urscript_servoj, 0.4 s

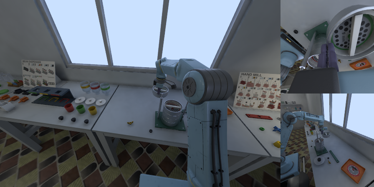R joints -9 28 7 79 -28 87 -83, 588 131 200, -1 1 -100, 96 -27 -1, 3. Torso joints 379. Camera 27 195 601, 79 10 -60, 12 -99 0
servoj([-0.1583, 0.4892, 0.1244, 1.3829, -0.4899, 1.5218, -1.4568])
rq_move(245)
set_torso([0.379])

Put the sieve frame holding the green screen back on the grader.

servoj([-0.0250, 0.2894, 0.1342, 1.5774, -0.4761, 1.5194, -1.6896])
rq_move(255)
